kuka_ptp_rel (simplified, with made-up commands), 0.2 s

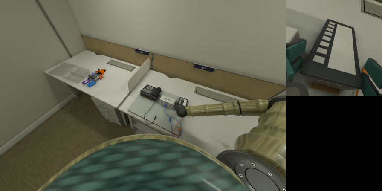R joints 75 69 58 121 7 75 123, 606 -465 83, 61 -45 -66, -59 -81 1, 104. Torso joints 803. Camera 126 -11 896, 63 -8 -77, -13 -99 0

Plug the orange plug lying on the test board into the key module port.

PTP_REL {A1 1.11, A2 1.26, A3 -0.01, A4 3.24, A5 0.44, A6 2.09, A7 -0.82}
